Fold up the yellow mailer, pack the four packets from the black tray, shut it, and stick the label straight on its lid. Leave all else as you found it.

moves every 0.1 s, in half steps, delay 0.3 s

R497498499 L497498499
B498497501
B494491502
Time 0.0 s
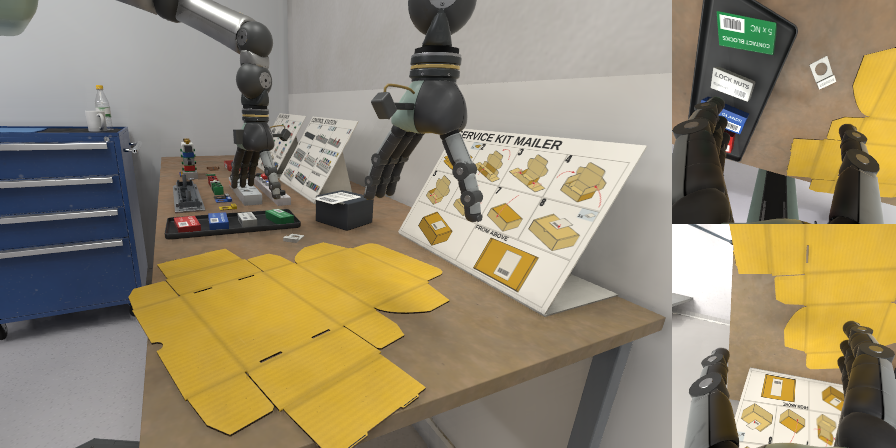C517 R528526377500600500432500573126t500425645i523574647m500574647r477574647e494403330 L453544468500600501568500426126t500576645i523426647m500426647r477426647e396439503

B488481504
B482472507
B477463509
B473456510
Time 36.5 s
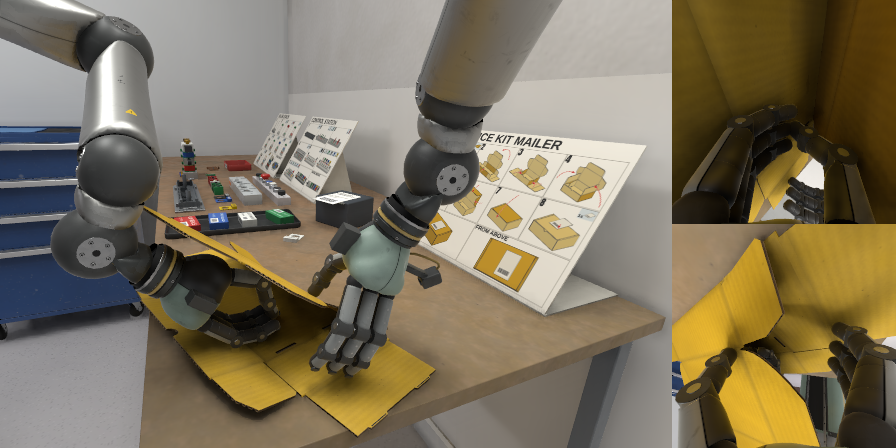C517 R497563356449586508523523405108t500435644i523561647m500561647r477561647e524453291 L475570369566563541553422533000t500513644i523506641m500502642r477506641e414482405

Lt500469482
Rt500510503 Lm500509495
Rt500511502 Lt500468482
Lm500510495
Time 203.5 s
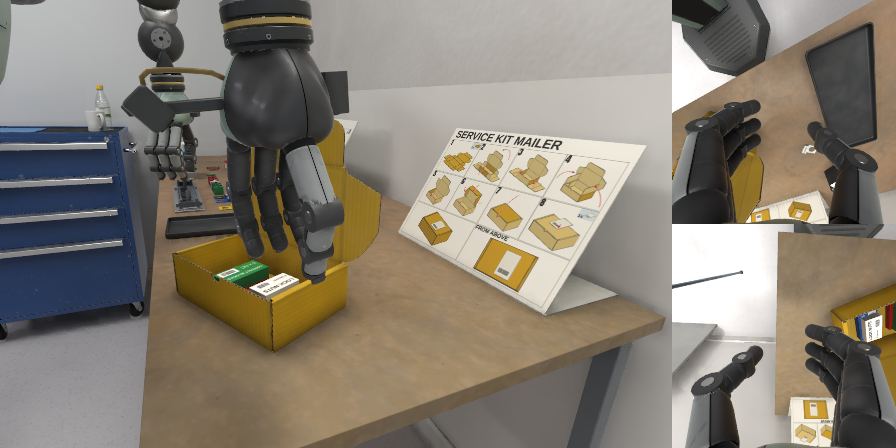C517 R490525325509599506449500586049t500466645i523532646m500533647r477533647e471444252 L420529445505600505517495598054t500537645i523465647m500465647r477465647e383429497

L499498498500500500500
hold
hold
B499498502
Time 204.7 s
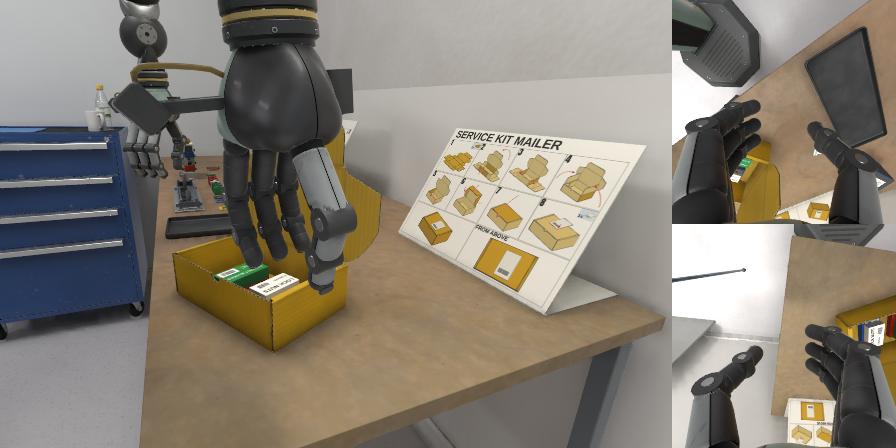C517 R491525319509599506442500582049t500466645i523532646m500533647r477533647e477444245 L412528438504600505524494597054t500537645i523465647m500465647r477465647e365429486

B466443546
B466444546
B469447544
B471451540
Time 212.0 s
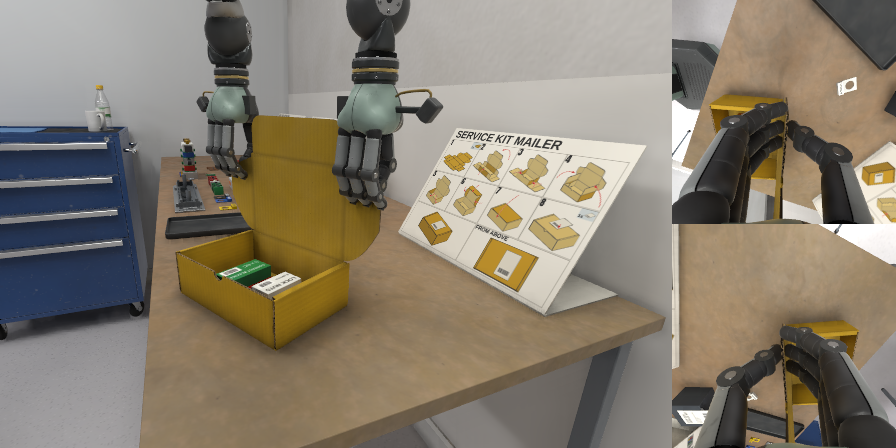C517 R511527381501600501435502424000t500492644i523504646m500507646r477507646e497430310 L452527429501600501562498579000t500509644i523495646m500494646r477494646e384430399

hold
R495498496502508499500 L497498495500492500500
R488498491502526499500 L495498487500472500500
R483498486503542501500 L492498482501456497500
R479498487503548501500t500522487i500487493m500488494r500487494 L492498477500452496500
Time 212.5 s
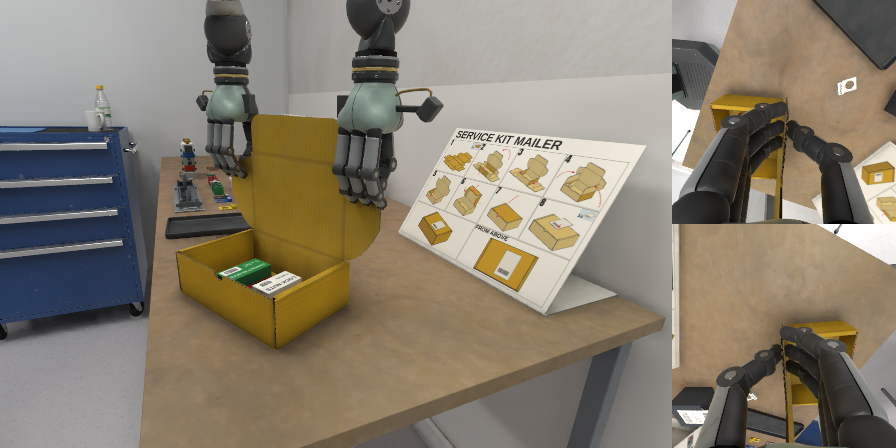C517 R511526381501600501436502424000t500492644i523504647m500507646r477507646e497430310 L452526429502600502562498579000t500509644i523495646m500494646r477494646e384429399

R479498487504550500500t500525485i500486492m500487494r500486493 L492498477500450496500
R478500489504550500500t500527483i500484492m500486493r500484492 L494498478499450498500
R478500489505552502500i500485492 L496498477499450498500
R477500492505552502500e508510493 L498500476500450496500
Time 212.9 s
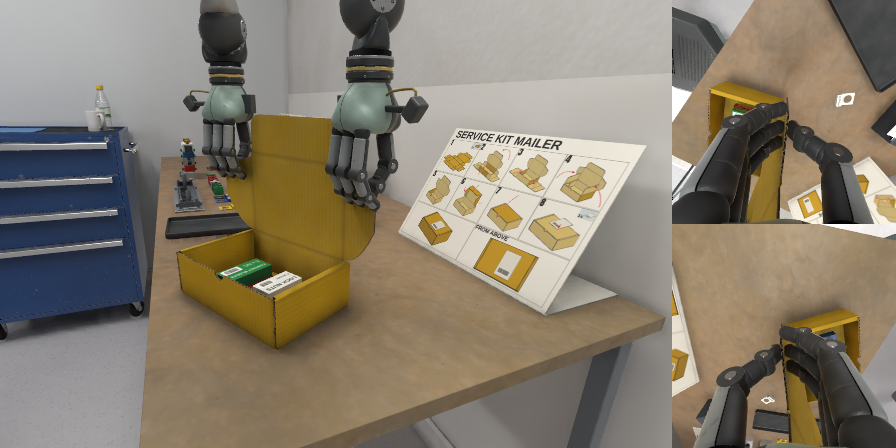C517 R509527379502600502418503443000t500491644i523504647m500506646r477507646e500431307 L451526426502600502538497592000t500509644i523496646m500494646r477494646e381431402

R476500495505550502500e506510494 L500500475499450494500
R475500496506548503500e505512497 L498500476499450494500
R475500496506550503500e503508498 L500500475500450496500
R476500495506550503500e501498497 L501498474500450496500e497504502
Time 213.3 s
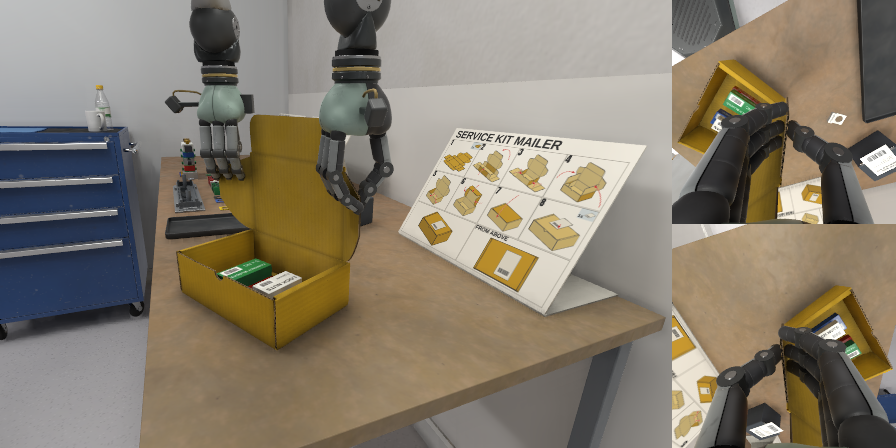C517 R505527377503600504403504478000t500492644i523503646m500506646r477507646e503433303 L450527422504600503502497600000t500509644i523496646m500495646r477494647e377433404

R477500497508550502500e501500497 L502500476499450494500e497496502
R478500498508550502500t500526484i500486493 L504500479500452491500e497500502
R478500501508550502500t500520489i500489495m500489495r500487494 L505500481500450491500
R480500505506548503500t500519490i500490495m500490495r500488494 L507500480498450492500
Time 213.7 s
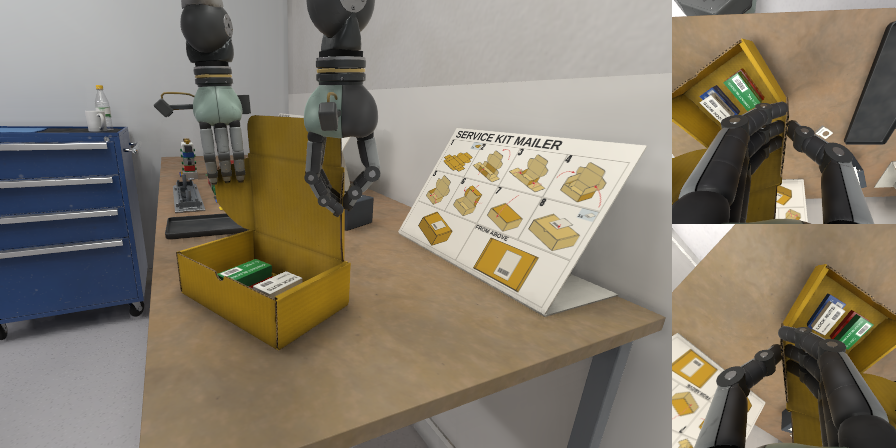C517 R500527377503600507401502515000t500492644i523503646m500506646r477507646e505433301 L449527418506600504465498594000t500509644i523496646m500495646r477494647e374435406

R479502503508548502500 L507500480500452491500
R478504498514546501500 L503504477502456487500
R475510489523536496500 L493510472508466482500
R472518474533516489500 L480520465518484471500m500513494r500518491
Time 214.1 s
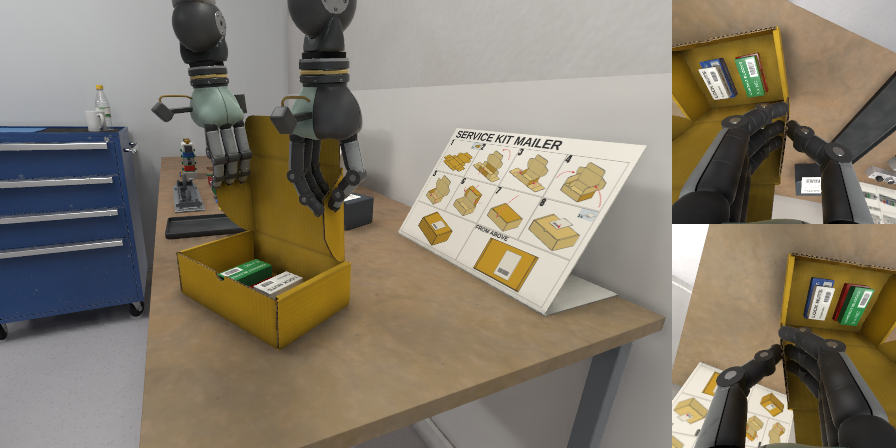C517 R496528377505599511413499550000t500492644i523503646m500506646r477507646e506435301 L451528414510599507433502575000t500509644i523496646m500495646r477494647e372436406

R471528464540502482500t500520489m500489495r500486493e535526439 L471528464525498463500
R471534464546496479500e535534435 L469534465528504459500e424540520
R473536467546494479500t500523487i500488494m500488494r500484492e529546440 L473538467530504460500e436544513
R474538471546496479500t500525485i500486493m500486493r500483491e523558446 L476542470531504462500e443556509
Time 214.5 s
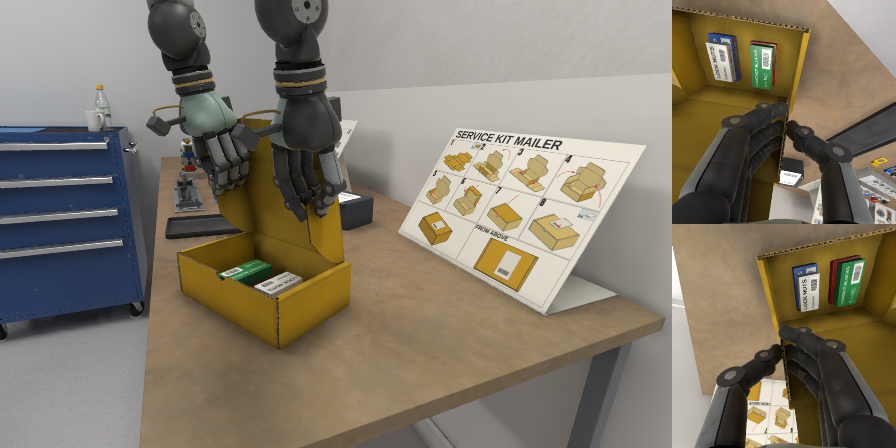C517 R492530376512596524428492569000t500492644i523503646m500507646r477507647e510439294 L450530409522596517418508557000t500509644i523496646m500495646r477494647e365440410

R479538475541496479500t500526484i500485492m500485493e515560453 L480542472530504467500
R487528480530498481500e510548465 L485532481523502476500
R491520489522498486500e506538474 L489524488518502483500e464544497
R491516491518498488500e503530480 L492522491517502486500e476534498
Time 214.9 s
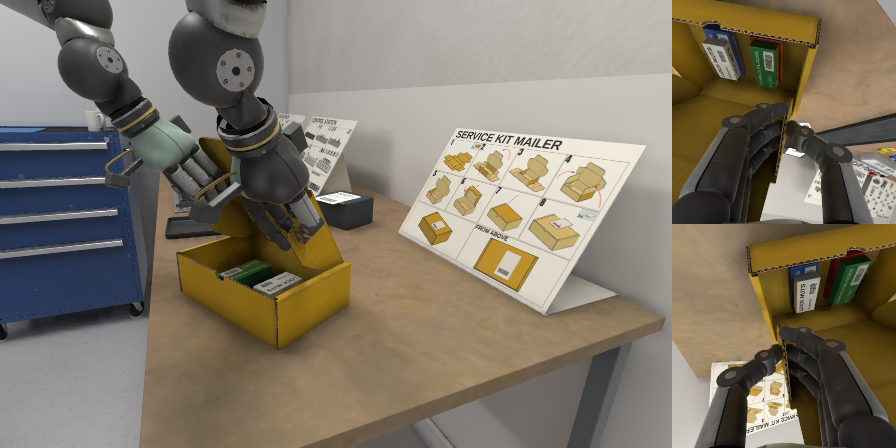C517 R486538369525580554424482562000t500492644i523504646m500507646r477506646e516449281 L446537403549580536424518562000t500509644i523495646m500494646r477494647e350449413

R492518491516500488500i500488494m500484492 L491524489516502487500e497516499
R492516491515500489500 L492520491514502488500
R496514493515500489500e484484553 L494518497515502489500
R498514497515500489500e482506554 L495520498515502489500e563496494
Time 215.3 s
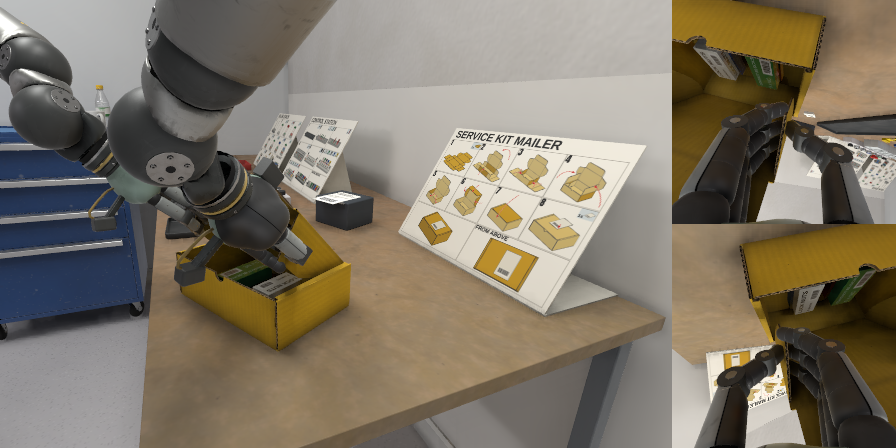C517 R484544367533566568420481557000t500493643i523501645m500507646r477506646e518457275 L443543400560565547427519566000t500509644i523495647m500494646r477494647e343459413

R498514497512500489500i500490495m500483491r500484491e482538538 L496518500516502491500e561514491
R495514496513500490500e483574514 L497518499516502491500e534552488
R499510494511500491500e486580499 L495514503514500492500e507570487
R502504495508500493500e491548496 L493508504509500495500e498548492
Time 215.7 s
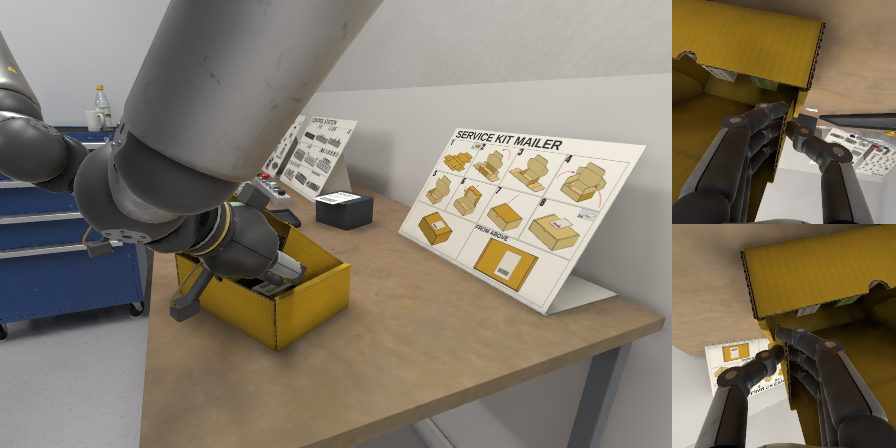C517 R483548366538556574418482555000t500493643i523500645m500507646r477506646e515457283 L442547399565556552430519568000t500508644i523496646m500494646r477493647e351458412

Li500516491r500520489
Rt500524486i500492496m500482491r500481490
hold
hold
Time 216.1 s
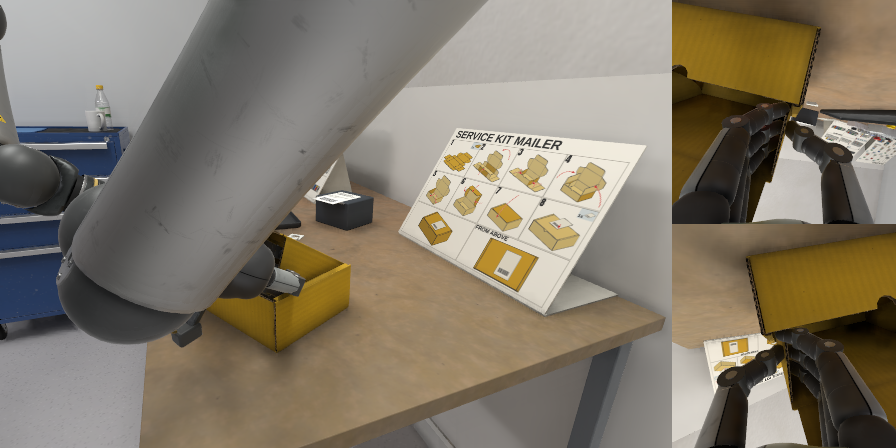C517 R483551364541549577417485553000t500493643i523500645m500507646r477507646e513470284 L441550398567549555431517570000t500508643i523497646m500494646r477492648e354468410

Rt500515492i500495498m500489495r500488494 Lt500484492i500509496m500508496r500514494
Rt500503499i500499500m500498499r500498499 Lt500497499i500502499m500502499r500502499
Rt500499500i500501500m500501500r500501500 Lt500501500i500499500m500499500r500499500
hold
Rt500500499i500501500r500500499 Lt500501500
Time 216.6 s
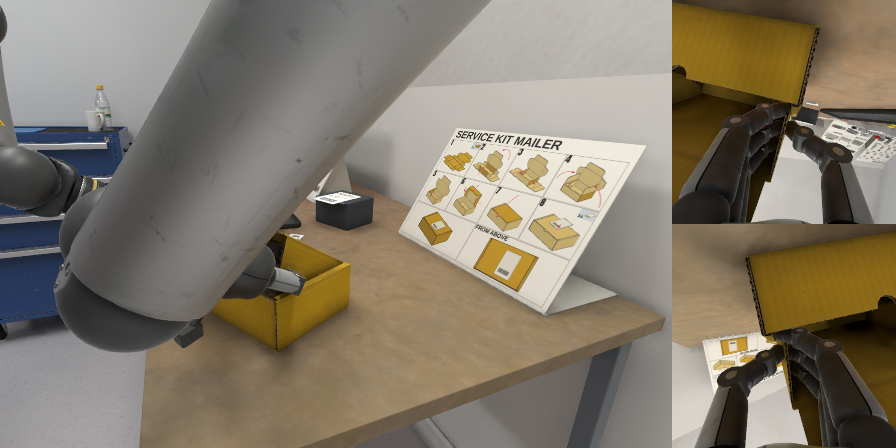C517 R483550365541548578417485553000t500493643i523500645m500508646r477507646e513470285 L441550398568548556431517570000t500508643i523497646m500494646r477492647e355468410

Rt500500499i500502500m500501500r500500499 Li500499500m500499500r500500499
Rt500497499i500505500m500504499r500503499 Lt500504500i500496500m500496500r500497500
Rt500491500i500515501m500508500r500508500 Lt500510500i500489500m500490500r500491499
Rt500485500i500519501m500511500r500511500 Lt500515500i500486500m500488500r500488499
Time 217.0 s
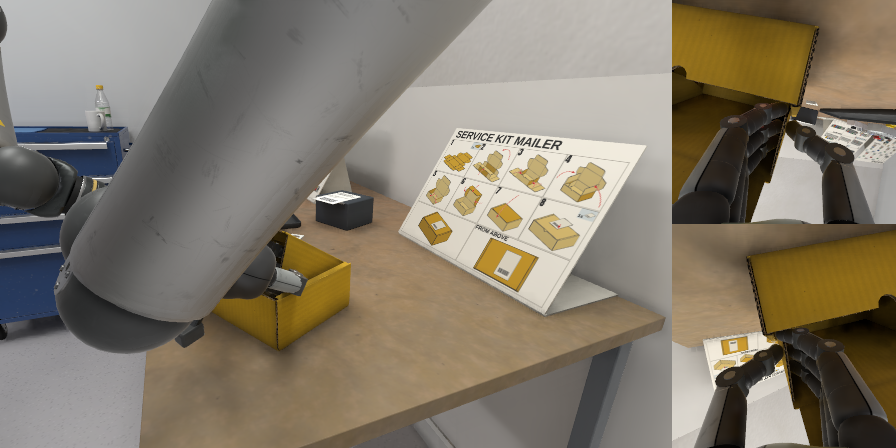C517 R483550365541548578417484553001t500491644i523500645m500509646r477510647e513470285 L441550399568548556430517570001t500511644i523495646m500492647r477489648e354468410

Rt500481501i500518502m500512501r500512501 Li500487500m500489500
Ri500515501m500512500r500512500 Lt500506501r500495500
Rt500488501i500513501m500512500r500511500 Lm500497500
Rt500490500i500513500m500512500r500512500
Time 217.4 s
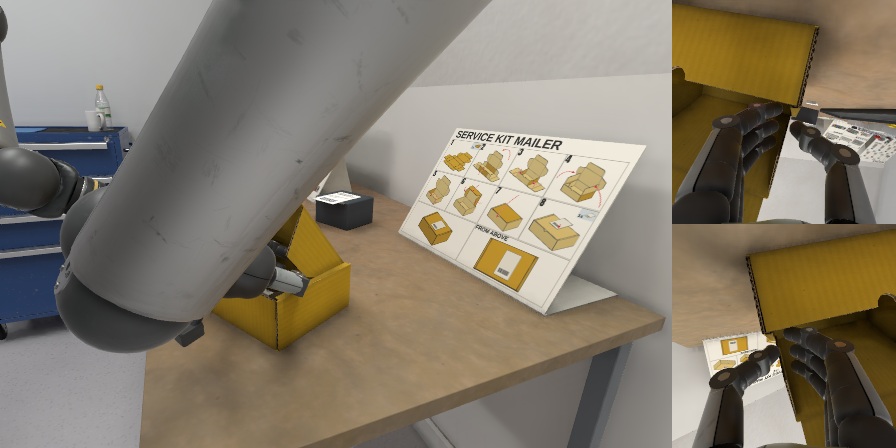C517 R483550365541548578417484553014t500484644i523512645m500516646r477516646e513470285 L441550399568548556431516570016t500518644i523487646m500484646r477483647e355469410

Rt500489500i500512500m500512500r500512500 Li500499500
Rt500488500i500512500m500512500r500512500
Rt500489500i500511500m500511500r500511500
Rm500507500
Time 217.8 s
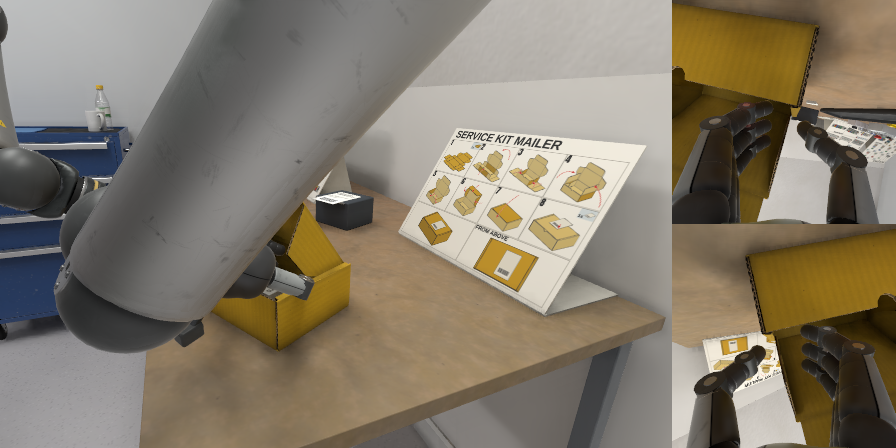C517 R483550365541548578417484553044t500468645i523529647m500530646r477529646e513470285 L442550399568548556431516570029t500524645i523479646m500478647r477478647e355469410

Rt500496500
hold
hold
hold
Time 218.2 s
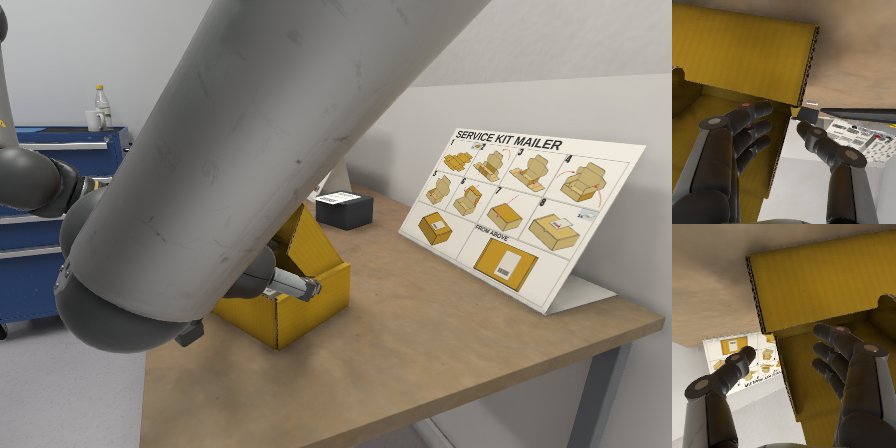C517 R483550365541548578417484553068t500456645i523542647m500543647r477542647e513470285 L442550399568548556431516570028t500524645i523478646m500478647r477478647e355468410

hold
R494494490e500506496 L491494491e493508499
R483482470e498522488 L477482479e487518498
R480470452498498501500e504528466 L457468472501502502500e463520500
R492460440493494499500e522506428 L441458480500506509500e416498506
R506454442488490495500e536470400 L442454494501510513500e387464511
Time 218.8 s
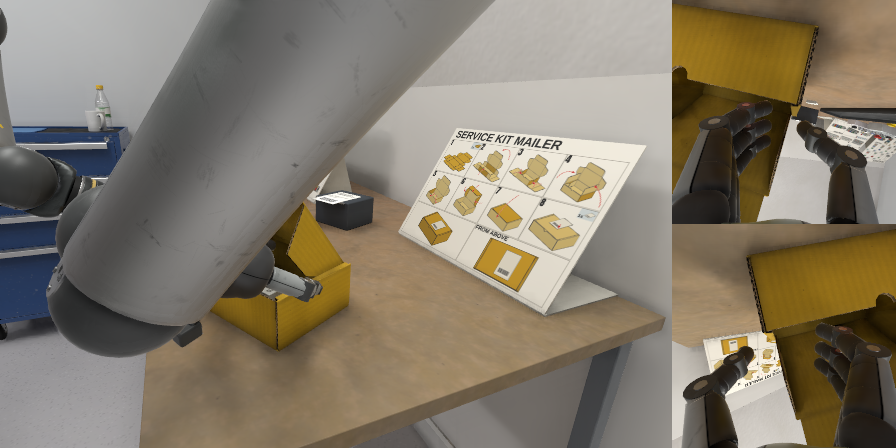C517 R483549364541548578417484553071t500455645i523543647m500544646r477544646e512471285 L440549398568548556431516570028t500524645i523478646m500478647r477478647e354469410

R518462458486488496500 L459462505501514513500e392436508
R524474473486488496500 L471474514500516516500
R527480478485488497500 L474480519498514517500
R528480475483486498500 L472480520496514518500
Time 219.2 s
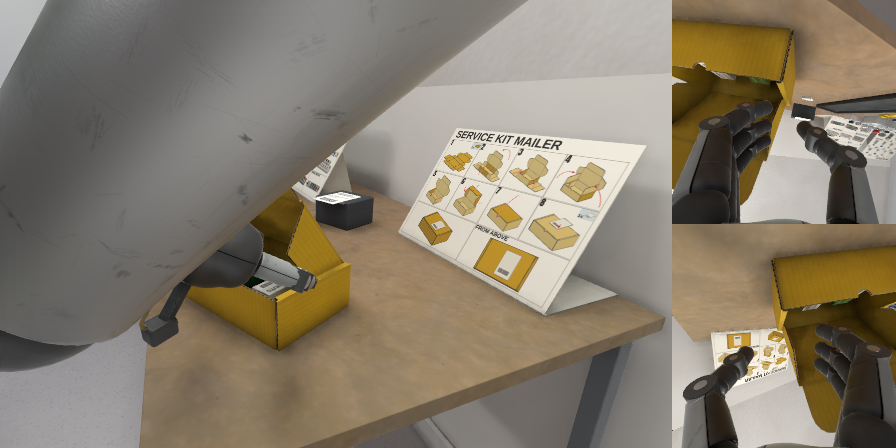C517 R482541352537553576414489550071t500455645i523543647m500544646r477544646e517471271 L429541395567553552434511574028t500524645i523478646m500478647r477478647e339468411

R528478473483486498500 L472480520496514518500
R527480483481482499500 L479482521498518522500
R528482493477478499500 L491480525498524524500
R532482500474476499500 L496482530496526525500e493456495
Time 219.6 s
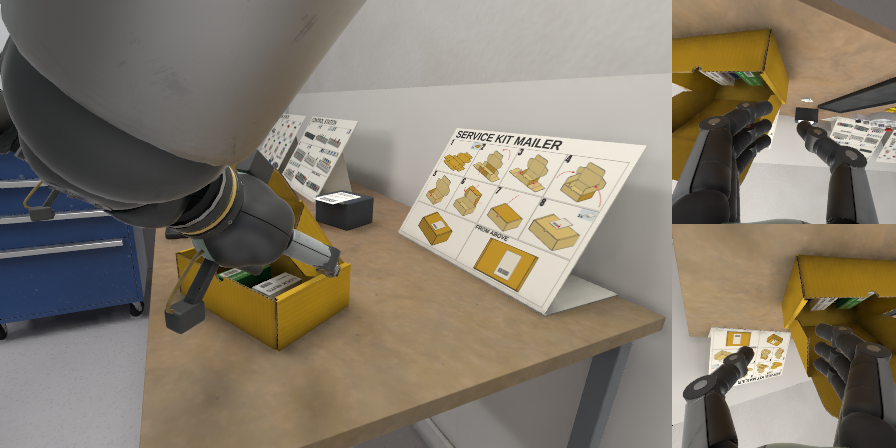C517 R488537348532561573410496543071t500455645i523543647m500544646r477544646e521455252 L424536400565561545441504581028t500524645i523478646m500478647r477478647e321453411

R535480506470472496500e497452499 L499480535496530530500e492470493
R538474511463462495500e497468504 L499474539497538536500e511462499
R541468512459456493500e499476514 L502468540497544540500
R535464513461452492500e498468538 L507464533501548538500
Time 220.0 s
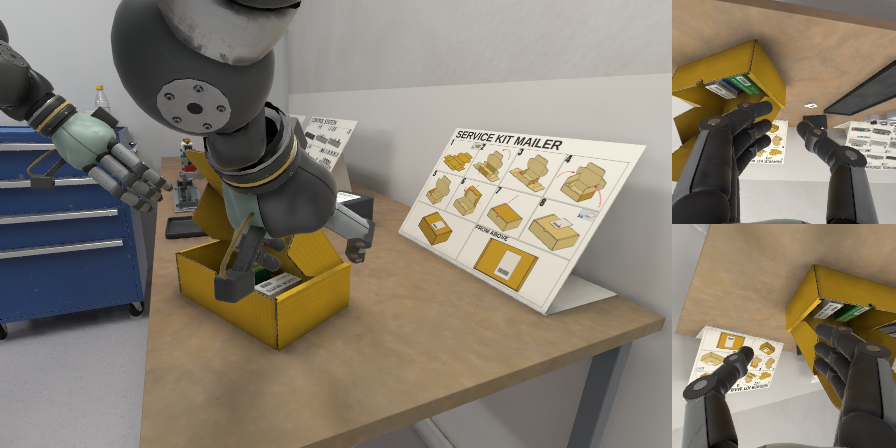C517 R495533346521572566404503527071t500455645i523543647m500544646r477544646e520442244 L422532406560573532456497590028t500524645i523478646m500478647r477478647e316442409

R524464514463450491500 L511464524504552537500
R517462518465448490500 L513462520503554535500
R512462521468446488500 L520466519504554532500
R505458525470446487500 L533472525505554529500
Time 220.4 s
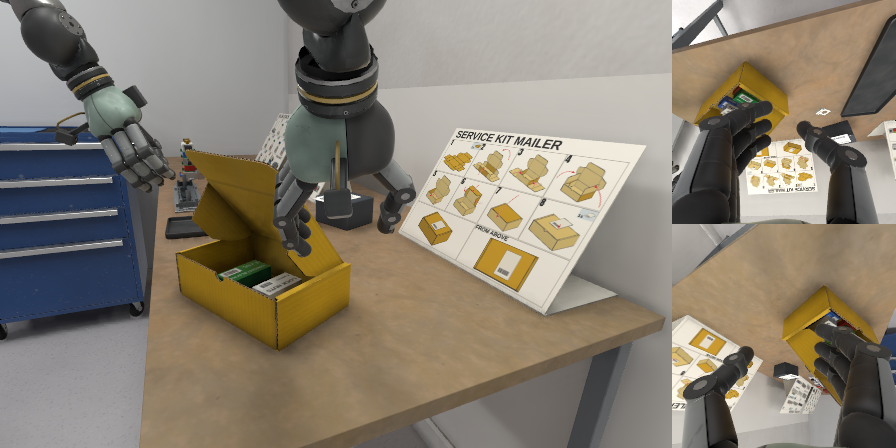C517 R502526348506587549401510493071t500455645i523543647m500544646r477544646e520436246 L423526413545588514490489599028t500524645i523478646m500478647r477478647e320432409

R496448539472450483500 L554482536507550526500e621462492
R483434564478456480500 L582498548507542517500e637482487
R468426582483462478500 L601512558508536509500e643506482
R458426590485464477500 L608518561508536507500e646524474
